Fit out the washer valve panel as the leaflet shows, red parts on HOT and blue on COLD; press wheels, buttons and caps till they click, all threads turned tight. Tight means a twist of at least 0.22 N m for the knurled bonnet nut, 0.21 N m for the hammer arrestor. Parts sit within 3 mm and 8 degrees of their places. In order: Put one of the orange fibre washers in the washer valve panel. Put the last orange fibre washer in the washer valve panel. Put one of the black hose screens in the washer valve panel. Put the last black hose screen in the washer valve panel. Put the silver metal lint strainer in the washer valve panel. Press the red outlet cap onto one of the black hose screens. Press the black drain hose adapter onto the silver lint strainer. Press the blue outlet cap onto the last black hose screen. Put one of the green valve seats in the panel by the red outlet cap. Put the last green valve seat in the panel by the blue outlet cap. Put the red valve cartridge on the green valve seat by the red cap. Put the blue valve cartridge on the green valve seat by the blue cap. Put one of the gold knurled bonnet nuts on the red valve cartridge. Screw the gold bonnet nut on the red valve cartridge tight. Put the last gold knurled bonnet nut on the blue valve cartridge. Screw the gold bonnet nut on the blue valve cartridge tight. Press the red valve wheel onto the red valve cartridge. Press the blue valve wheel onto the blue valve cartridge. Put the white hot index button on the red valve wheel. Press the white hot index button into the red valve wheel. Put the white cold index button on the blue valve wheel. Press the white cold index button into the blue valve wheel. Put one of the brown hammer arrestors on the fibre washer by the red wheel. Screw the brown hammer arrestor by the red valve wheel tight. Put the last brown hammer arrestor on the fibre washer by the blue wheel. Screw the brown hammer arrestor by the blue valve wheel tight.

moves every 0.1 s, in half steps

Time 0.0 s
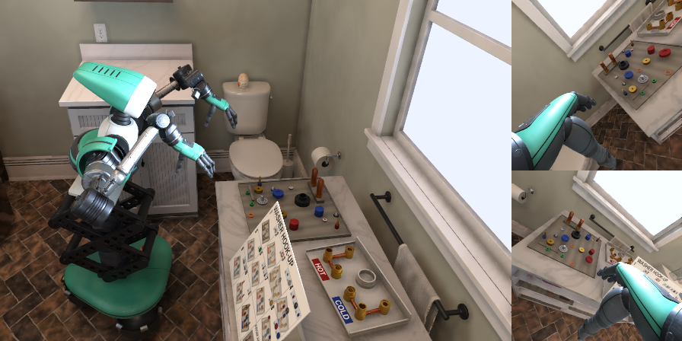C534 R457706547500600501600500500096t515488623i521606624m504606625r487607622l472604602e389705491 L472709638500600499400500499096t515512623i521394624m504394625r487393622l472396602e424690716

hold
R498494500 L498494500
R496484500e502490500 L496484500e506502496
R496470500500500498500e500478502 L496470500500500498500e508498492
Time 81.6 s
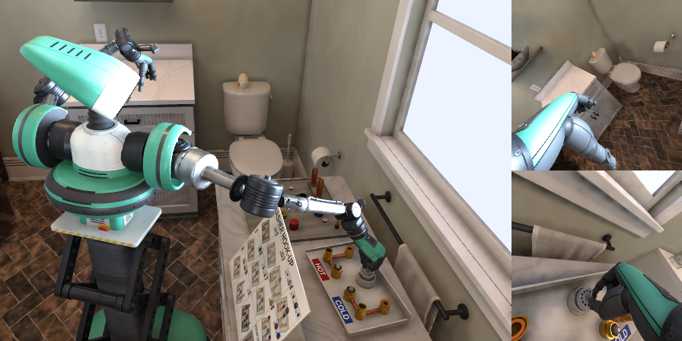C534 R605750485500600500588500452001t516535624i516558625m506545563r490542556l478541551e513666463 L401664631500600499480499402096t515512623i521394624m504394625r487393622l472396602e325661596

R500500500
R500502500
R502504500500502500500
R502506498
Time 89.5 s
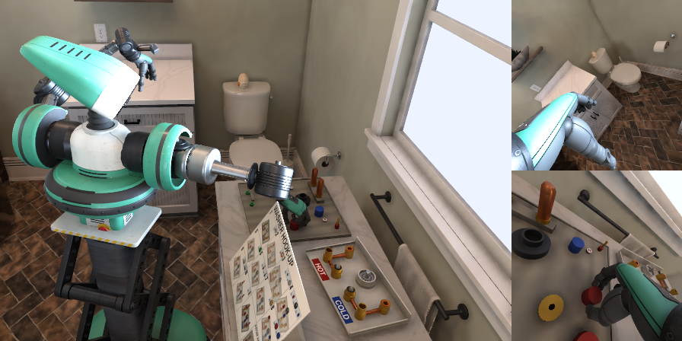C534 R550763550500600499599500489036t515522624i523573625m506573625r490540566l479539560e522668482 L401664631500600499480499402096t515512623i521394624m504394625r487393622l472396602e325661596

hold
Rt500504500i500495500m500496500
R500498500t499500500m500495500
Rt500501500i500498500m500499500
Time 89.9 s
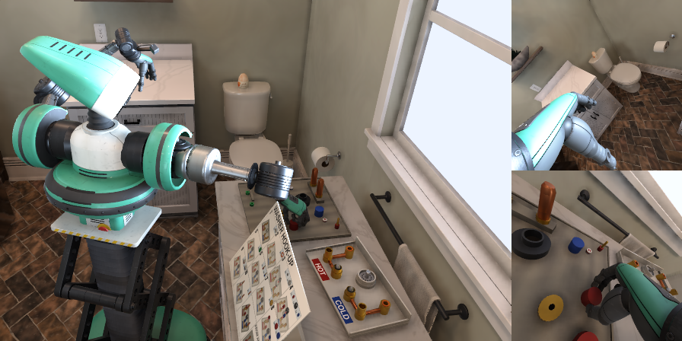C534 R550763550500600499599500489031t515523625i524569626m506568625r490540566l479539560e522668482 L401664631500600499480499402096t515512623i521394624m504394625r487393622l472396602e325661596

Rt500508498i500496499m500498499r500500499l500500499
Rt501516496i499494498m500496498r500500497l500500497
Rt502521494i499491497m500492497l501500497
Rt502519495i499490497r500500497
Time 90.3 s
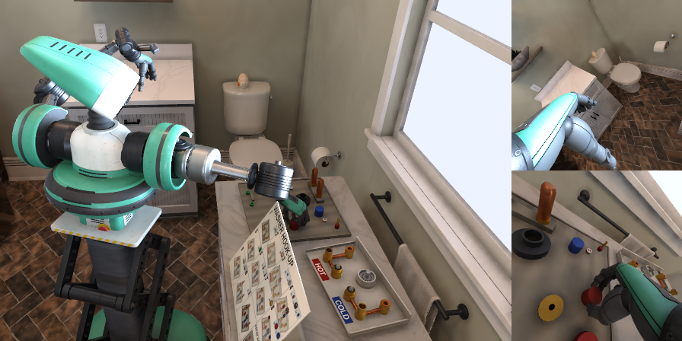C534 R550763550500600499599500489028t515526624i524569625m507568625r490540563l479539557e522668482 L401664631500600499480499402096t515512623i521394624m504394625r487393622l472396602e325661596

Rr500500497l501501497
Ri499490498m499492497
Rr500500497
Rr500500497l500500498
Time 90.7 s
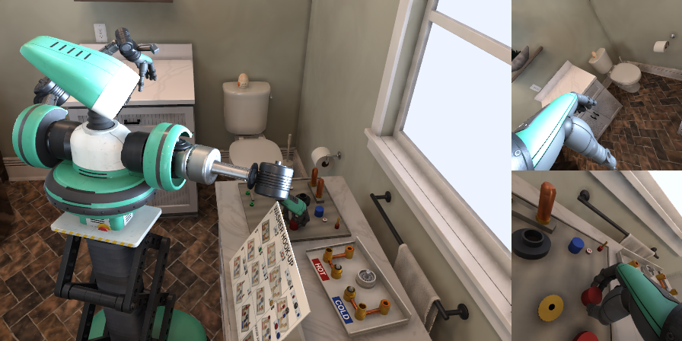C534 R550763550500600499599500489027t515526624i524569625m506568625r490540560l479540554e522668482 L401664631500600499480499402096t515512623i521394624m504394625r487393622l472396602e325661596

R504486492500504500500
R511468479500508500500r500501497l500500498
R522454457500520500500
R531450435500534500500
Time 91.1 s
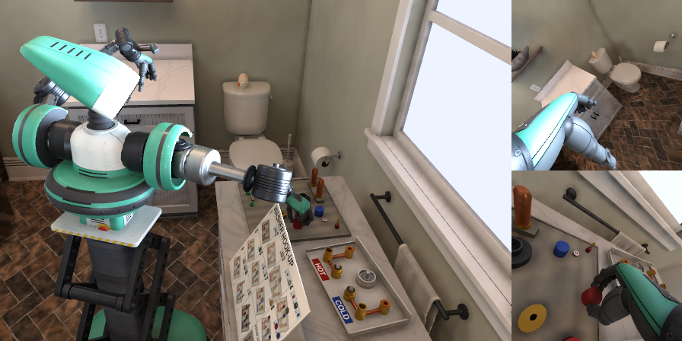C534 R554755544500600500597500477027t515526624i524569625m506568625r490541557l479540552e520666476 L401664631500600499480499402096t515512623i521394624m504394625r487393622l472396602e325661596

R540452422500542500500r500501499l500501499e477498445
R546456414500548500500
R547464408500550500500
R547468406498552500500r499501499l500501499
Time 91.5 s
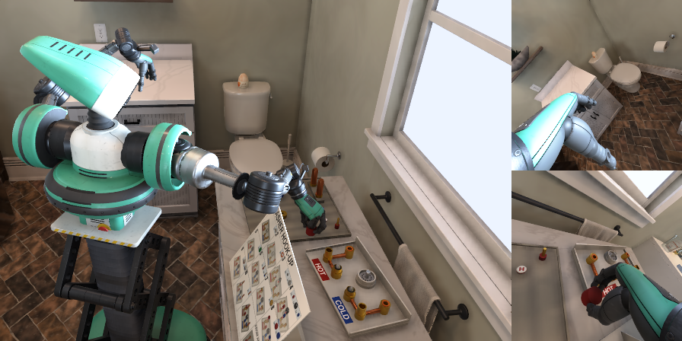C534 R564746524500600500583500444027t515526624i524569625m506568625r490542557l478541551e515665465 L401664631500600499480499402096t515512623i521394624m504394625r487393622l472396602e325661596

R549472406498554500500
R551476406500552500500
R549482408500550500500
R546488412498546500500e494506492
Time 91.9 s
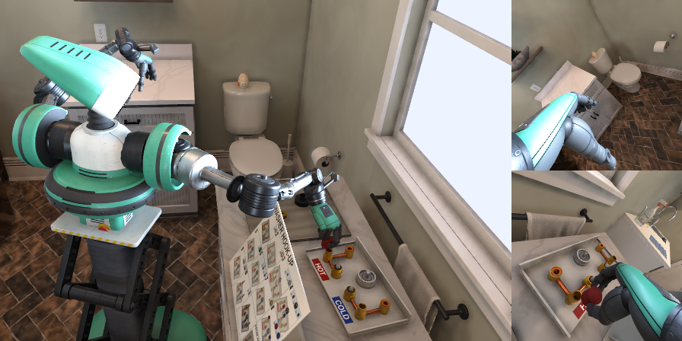C534 R574742504500600500555501417027t515526624i524569625m506568625r490542556l478542551e512664461 L401664631500600499480499402096t515512623i521394624m504394625r487393622l472396602e325661596

R542500422498538500500e498508498
R535514438500528500500e502508502
R524522459498518498500
R513524479498508498500
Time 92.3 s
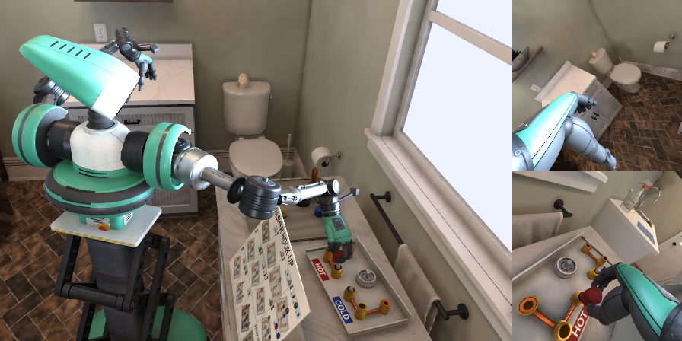C534 R581745492500600500538500408027t515526624i524569625m506568625r490542556l478542551e512666461 L401664631500600499480499402096t515512623i521394624m504394625r487393622l472396602e325661596

R506518490
R502504498500500500500
hold
hold
R500500500
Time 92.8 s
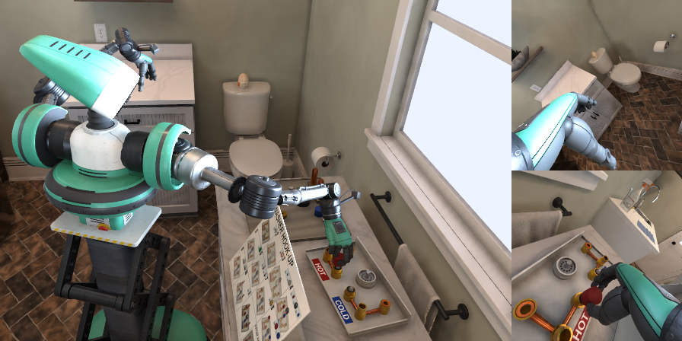C534 R581746491500600500538500408027t515526624i524569625m506568625r490542556l478542551e513666462 L401664631500600499480499402096t515512623i521394624m504394625r487393622l472396602e325661596

R500502500
R502506500
R502508500
R502510500
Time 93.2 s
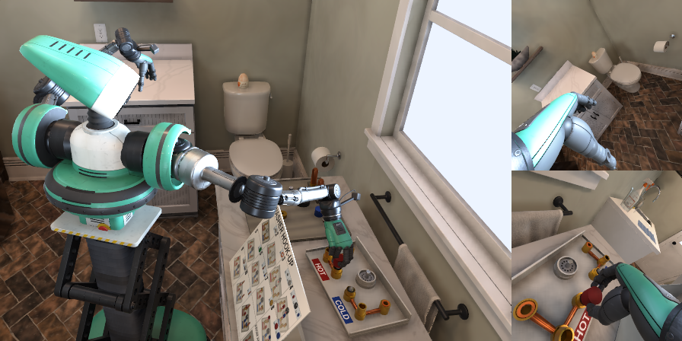C534 R582748491500600500538500408027t515526624i524569625m506568625r490542556l478542551e513666462 L401664631500600499480499402096t515512623i521394624m504394625r487393622l472396602e325661596

R500510500
R500510500
R500510500
R500510500
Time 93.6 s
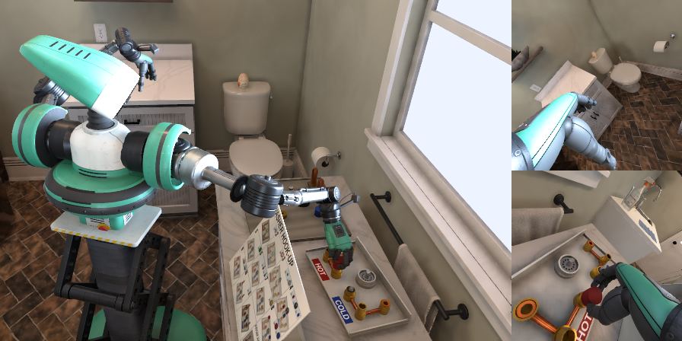C534 R582750491500600500538500408027t515526624i524569625m506568625r490542556l478542551e514667463 L401664631500600499480499402096t515512623i521394624m504394625r487393622l472396602e325661596

R500510500t503518495i498489497r500501500
R500512500
R498512500
R498510500
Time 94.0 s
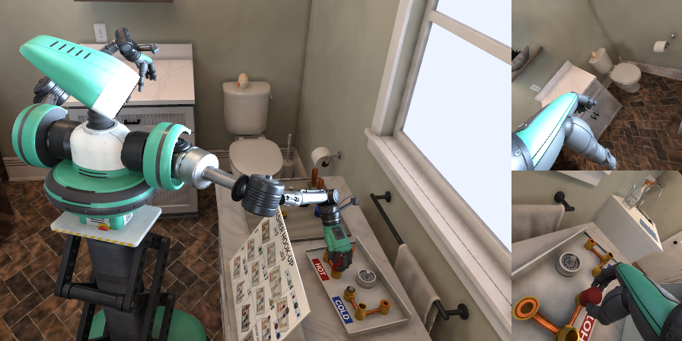C534 R582753491500600500538500408027t516526624i523569625m506567625r490543556l478542551e514667464 L401664631500600499480499402096t515512623i521394624m504394625r487393622l472396602e325661596

R500508500
hold
hold
Rt501519495
R500502500t503531489i498483495m500487495r500500501l500500501
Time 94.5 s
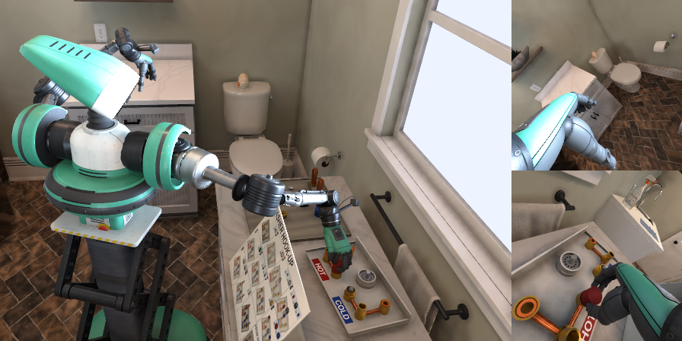C534 R582754491500600500538500408027t516526624i523569625m506567625r490543556l478542551e515667465 L401664631500600499480499402096t515512623i521394624m504394625r487393622l472396602e325661596

R500508500t504540482i497477492m500482492
R500512500t504540481
R500512500t504541481i498476492m499481492r500500499l501500500
R500514500
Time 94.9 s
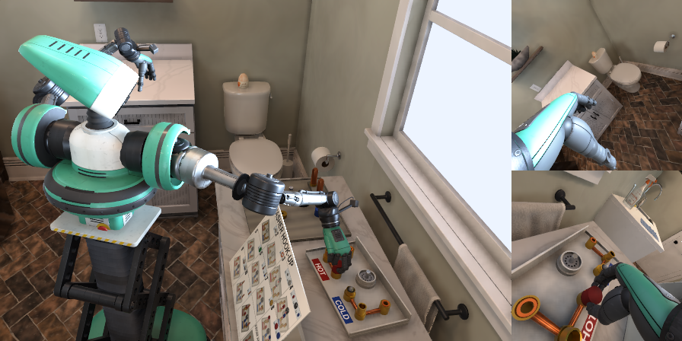C534 R582755491500600500538499408026t516527624i524569625m506567624r490543556l478542551e515667466 L400664631501600499480499402096t515512623i521394624m504394625r487393622l472396602e325661596

R500520500
R500524498
R500528498
R500530500
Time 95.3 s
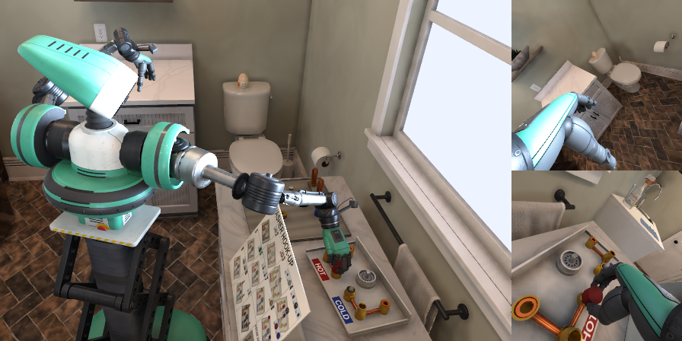C534 R581756491501600499538499408025t515527624i525568625m506567624r490543556l478542551e515667466 L400664631501600499480499402096t515512623i521394624m504394625r487393622l472396602e325661596

R504504500
R504500500i496478492
hold
hold
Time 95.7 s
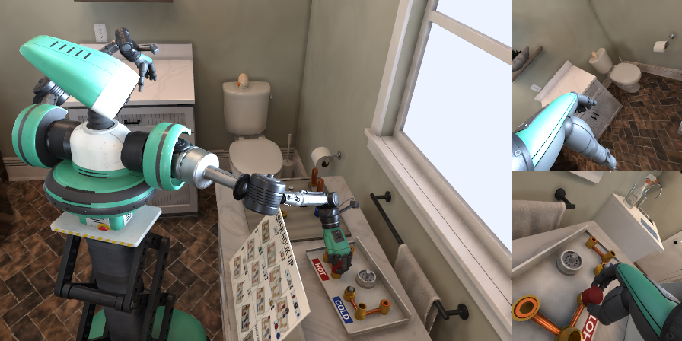C534 R582756491500600499538499408025t514527624i524568625m505566624r490543556l478542551e515667466 L401664631500600499480499402096t515512623i521394624m504394625r487393622l472396602e325661596

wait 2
R500504500
Rt504532487i498483495m500486495
Rt501512497i499494499m500495499
Rt500499500i500501500m500501500
Rt500499500m500501500
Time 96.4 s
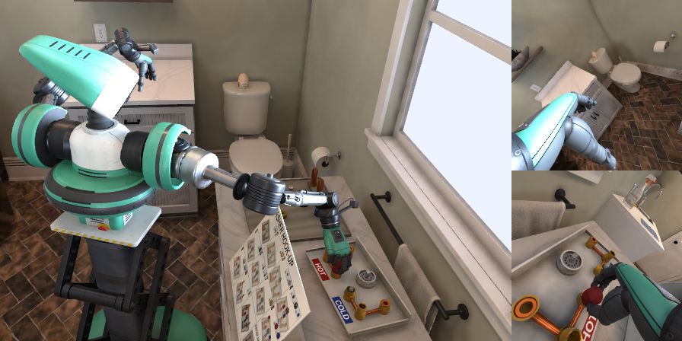C534 R582756491500600499538499408028t514525624i524569625m506567624r490543556l478542551e515667466 L401664631500600499480499402096t515512623i521394624m504394625r487393622l472396602e325661596

Rt500499500i500502500m500502500
Rt500499500i500502500m500502500
Rt500494500i500506500m500506500r500499501l500499501
Rt501492500i500506500m500508501r500497503l500500503
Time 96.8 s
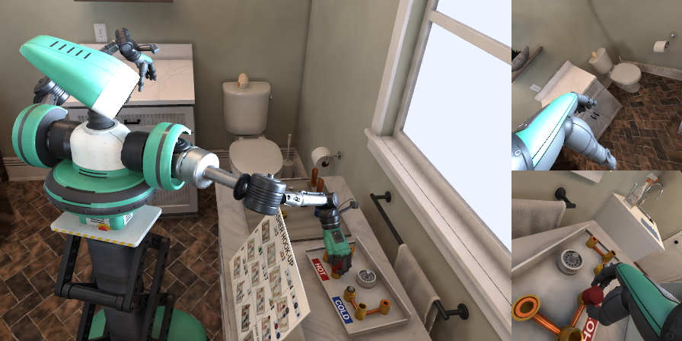C534 R582756491500600500538500408033t514523624i524572625m506570624r490543556l478542551e515667466 L401664631500600499480499402096t515512623i521394624m504394625r487393622l472396602e325661596

Rt501495500i500503500m501505501r500498506l500498505
Rm501501501l500499503
Rt500501500i500499500r500500503l501498505
Rm500499500r500500502
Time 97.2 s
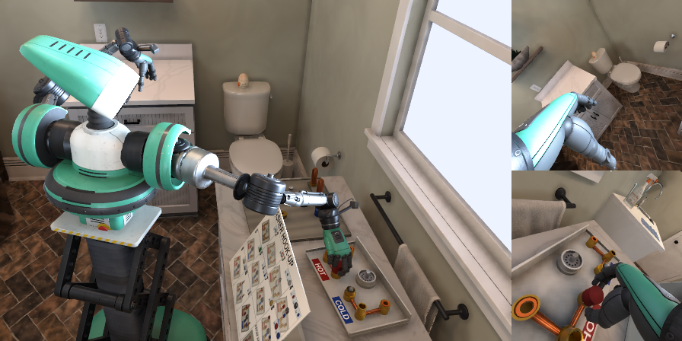C534 R582756491500600500538500408042t515518624i524575625m506575626r490540562l478540556e515667466 L401664631500600499480499402096t515512623i521394624m504394625r487393622l472396602e325661596

Rr500500502l501499503
Rr500500502l500500502
Rr500500502
R500494500t500498500i500502500m500502500r500500502
R498474504500496500500
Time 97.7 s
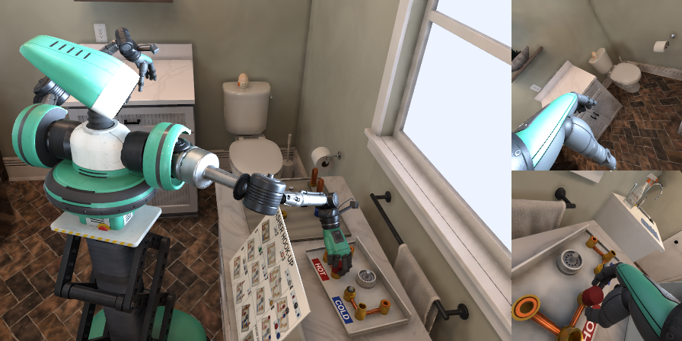C534 R582756491500600500538500408042t515518624i524575625m506575625r490540565l478539560e515667466 L401664631500600499480499402096t515512623i521394624m504394625r487393622l472396602e325661596

R495452514500490500500m500502500r500500501
R486444545500476500500
R478448579500462500500
R475464605500452500500
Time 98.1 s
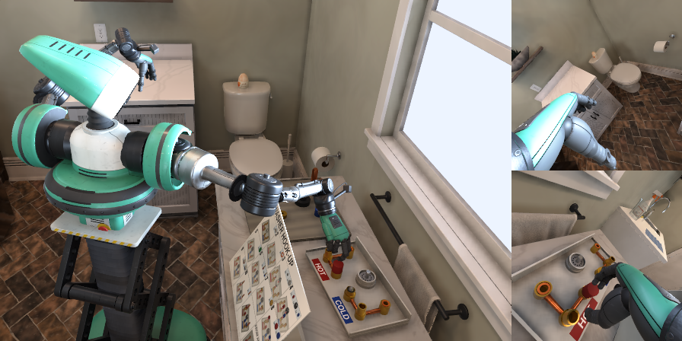C534 R579745501500600500554500416045t515517624i524577625m506577625r490540566l478539560e513665463 L401664631500600499480499402096t515512623i521394624m504394625r487393622l472396602e325661596

R474478617500446500500e511500519
R472486619500442500500e513504523
R472490617500442500500e515506527
R474492617502442500500
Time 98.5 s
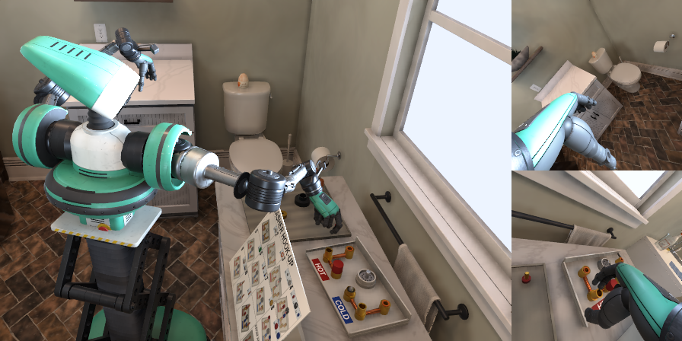C534 R573741526500600499584499446045t515517624i524577625m506577625r490540566l478539560e516665468 L401664631500600499480499402096t515512623i521394624m504394625r487393622l472396602e325661596

R474494617502440500500
R474498619500438500500
R476502619500440500500
R476508617502442502500
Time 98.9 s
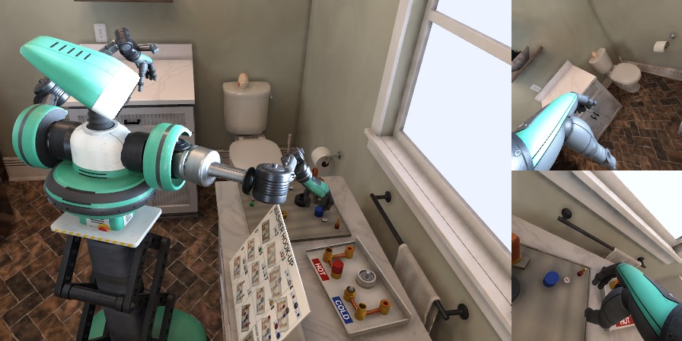C534 R568741553500600499599500489045t515517624i524577625m506577625r490540566l478539560e520666477 L401664631500600499480499402096t515512623i521394624m504394625r487393622l472396602e325661596

R478512617502444500500
R480518615502446500500
R483524609502450500500
R487532594502460500500
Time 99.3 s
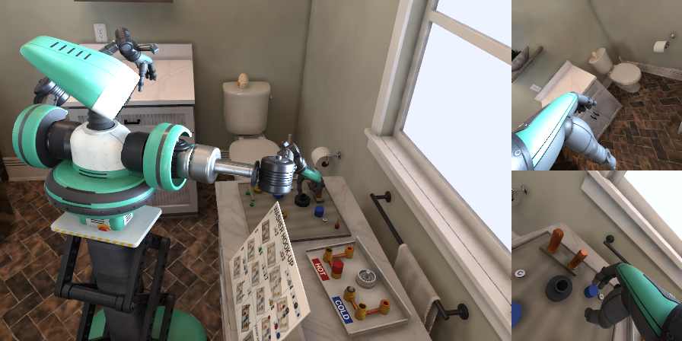C534 R563745578500600499596500529045t515517624i524577625m506577625r490540566l478539560e524668491 L401664631500600499480499402096t515512623i521394624m504394625r487393622l472396602e325661596

R490536576502470500500e507508560
R496536550502482500500
R501530526
R500520508
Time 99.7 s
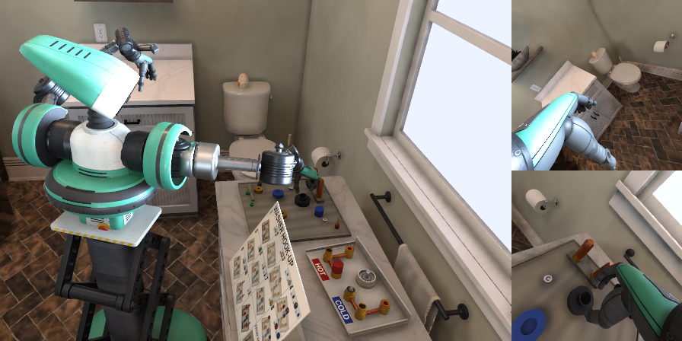C534 R562753590500600500590500544045t515517624i524577625m506577625r490540566l478539560e525670502 L401664631500600499480499402096t515512623i521394624m504394625r487393622l472396602e325661596

hold
R500500498
hold
hold
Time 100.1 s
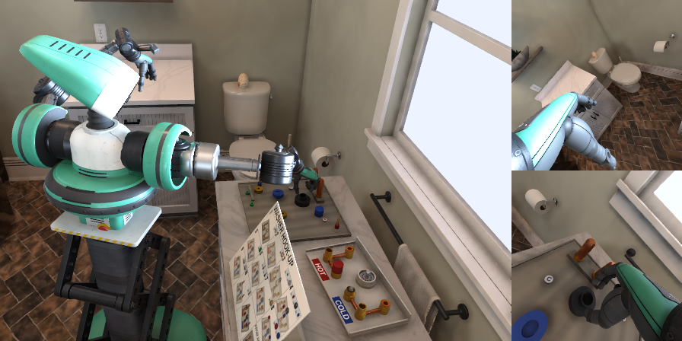C534 R562753590500600500590500543045t515517624i524577625m506577625r490540566l478539560e525670503 L401664631500600499480499402096t515512623i521394624m504394625r487393622l472396602e325661596

hold
R502516498
R502532498t500503500i499497500m500497500
R500534498t500505500
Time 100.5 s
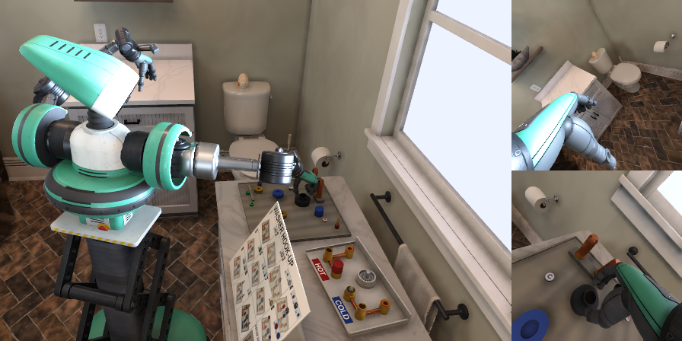C534 R562758590500600500590500543043t515518624i524576625m506575625r490540566l478539560e524671504 L401664631500600499480499402096t515512623i521394624m504394625r487393622l472396602e325661596

R500526498t500502500i500498500
R500514500t500506499i500497499m500497499l501500499
Rt500499500i500499500m500499500l501500500
Rt500499500m500501500
Rt500500501i500499500m500498500
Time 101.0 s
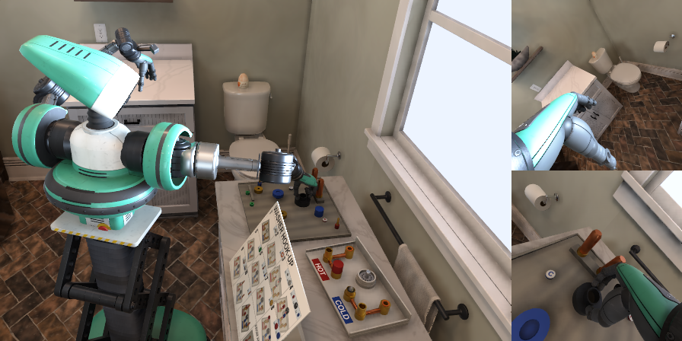C534 R562761590500600500590500543038t515521624i523573625m506573625r490540566l479539560e524672505 L401664631500600499480499402096t515512623i521394624m504394625r487393622l472396602e325661596

Rt500504500i500495500m500495500
Rm500495500
Rt500505500i500496500m500495500
Rt500504500i500495500m500495500
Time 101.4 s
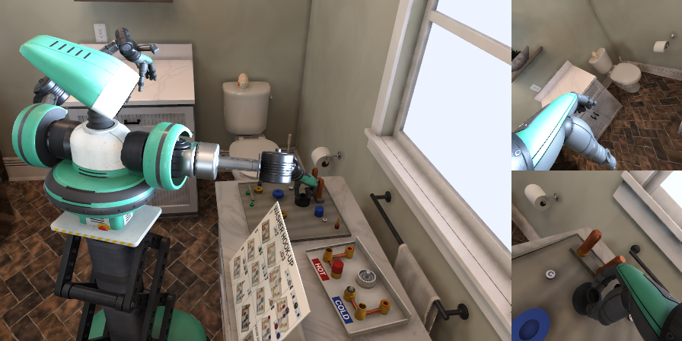C534 R562760590500600500590500543030t515524625i524569625m506568625r490540566l479539560e524672505 L401664631500600499480499402096t515512623i521394624m504394625r487393622l472396602e325661596

Rt500499500i501500500m500495500
Rt500504499i500498499m500499499
Rt501513497i499496499m500497498r500500498l500500498
Rt502520495i499492498m500494497r500500497
